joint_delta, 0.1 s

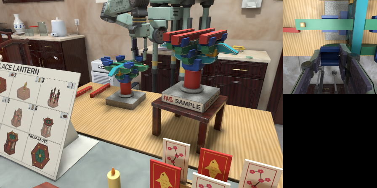R joints 22 113 -79 100 -65 96 61, 625 259 227, 0 0 -100, 37 -93 0, 33. Torso joints 615. Base. Camera 1240 943 421, -62 -68 -39, -74 68 -2

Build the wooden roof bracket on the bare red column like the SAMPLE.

R502496496505495494501491 B500500500
